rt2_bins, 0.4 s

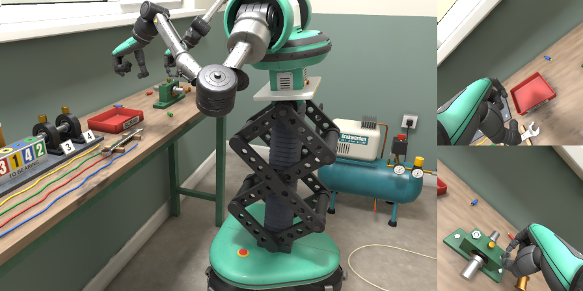R 467 -63 912, 6 0 -100, 99 11 6, 5, tips 14 32 124, 15 61 126, 6 44 68, -10 41 61, -21 40 55. L 418 308 975, 1 1 -100, -100 0 -1, 31, tips 16 -15 107, 16 -78 108, 6 -44 75, -10 -40 66, -22 -39 60. Base. Camera -217 1233 1227, 32 -86 -40, -94 -35 1

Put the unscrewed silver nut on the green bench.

0 128 128 131 128 128 128 255 128 128 128 128 128 128 128 128 128 128 128 128 128 128 128 128 128 128 128 128 128 174 128 128 128 128 128 128 128 128 128 128 128 128 128 128 128 128 128 128
